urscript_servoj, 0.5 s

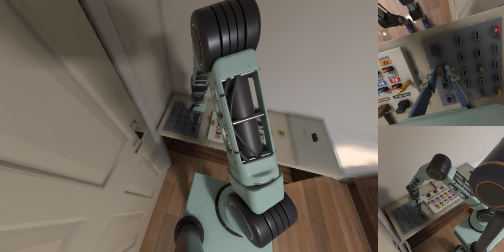R joints -42 41 -15 106 17 34 15, 443 245 51, 0 0 -100, -3 100 0, 26. Torso joints 439. Base. Camera -13 155 702, 52 15 -84, 28 -96 0
servoj([-0.7345, 0.7243, -0.2531, 1.8539, 0.2969, 0.6020, 0.2698])
rq_move(206)
set_torso([0.439])
set_base([0.000, 0.000, 0.0000])

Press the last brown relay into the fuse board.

rq_move(254)
set_base([0.000, 0.000, 0.0001])
